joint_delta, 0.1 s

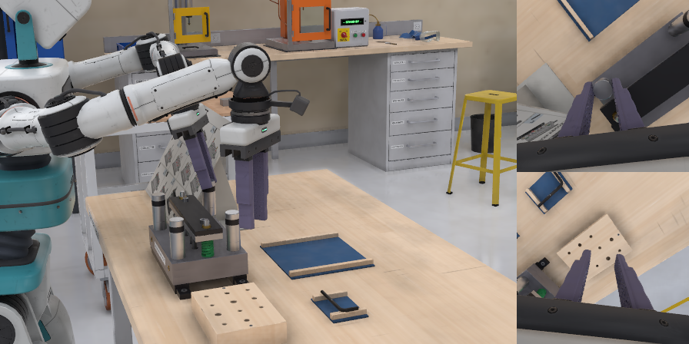R joints 109 64 -92 65 -89 107 -144, 480 -530 220, 0 0 -100, -58 -81 0, 38. L joints 105 2 -92 90 91 -83 -111, 443 -92 163, 24 -9 -97, -34 -94 0, 29. Torso joints 376. Base. Camera 307 -1744 636, 14 95 -27, 99 -16 -3

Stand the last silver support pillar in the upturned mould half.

R500501500501500500500500 L494501495502493505502471 B500500500
